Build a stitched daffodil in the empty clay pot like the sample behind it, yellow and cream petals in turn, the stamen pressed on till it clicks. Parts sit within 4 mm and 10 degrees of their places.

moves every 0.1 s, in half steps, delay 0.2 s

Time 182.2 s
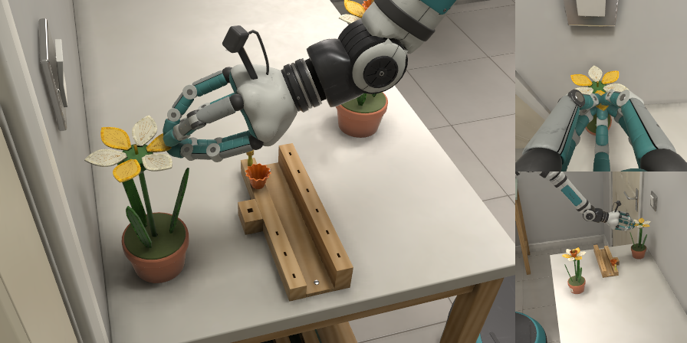C543 R473621395408536484518574565004t500488646i511496645m508511646r499505645l491498649e595520421

R515502491499524506500
R510500497500514504500
hold
hold
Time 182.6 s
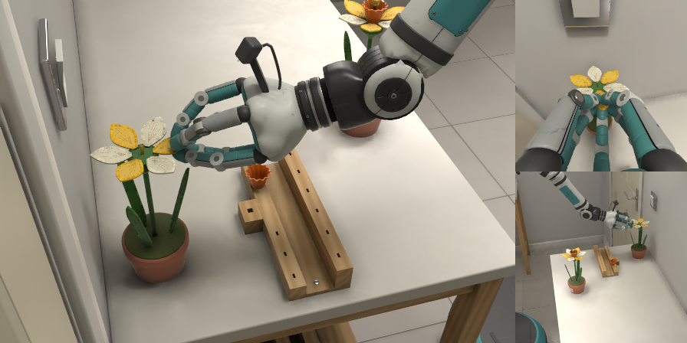C543 R475621393405532498524575561004t500488645i511496645m508511646r499505645l491498649e596522414

hold
hold
hold
Rt500505497i494502497m495494496r503494496l510503494
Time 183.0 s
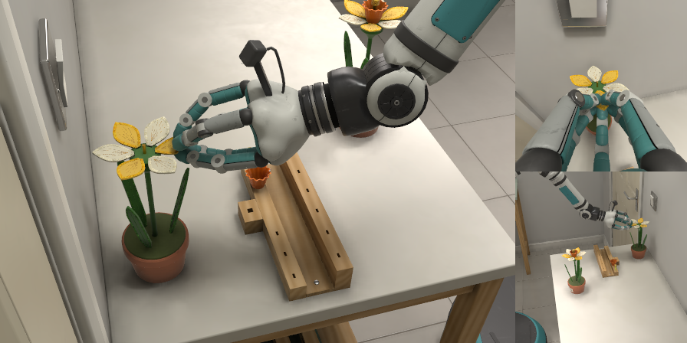C543 R476621393405532500525575561004t500488645i511496645m508511646r499505645l491498649e596522414

Rt500499500i499500500m500499500r500499500l501500500
Ri501500500m501500500r500501500l499500499
Rm501500500l500500499
Rt500500499i501500499m500500499r500501499l500500498
R502498502t500499499m500500499r499501499l500500499
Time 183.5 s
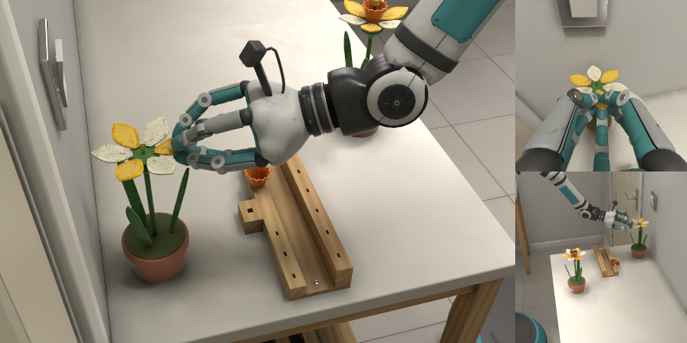C543 R476621393405532500525575561008t500486646i512495646m509513647r498506645l489498649e596522414

Rt500495500i505499500m502503499r497504500l497498499
Rt500490501i511497501m504506500r491510502l492496499
Rt500490501m504506500r490511502l490496498
Rt500495501i506498501m503504501l492497499
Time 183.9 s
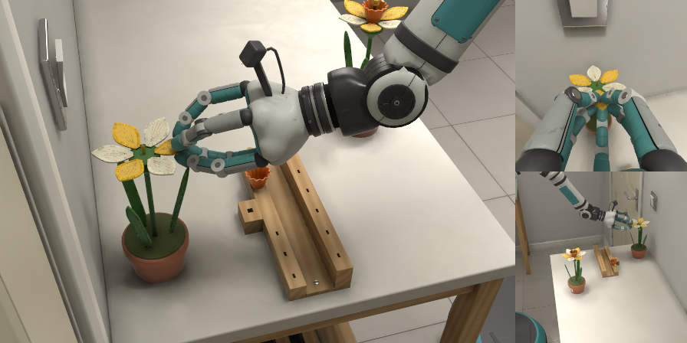C543 R476621393405532500525575561017t500481646i517494645m511516646r495510645l485496648e596522414

Rt500500501i501500501m501501501
Rt500501500m500499500r498502501
hold
hold
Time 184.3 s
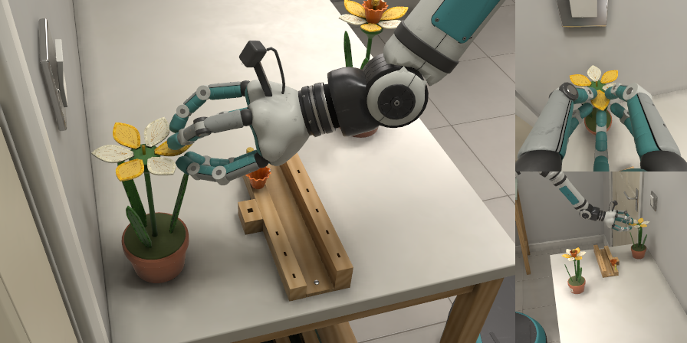C543 R476621393405532500525575561030t500477647i522493647m514519647r487518646l478493647e596522414

hold
hold
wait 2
R508496505
R514494503
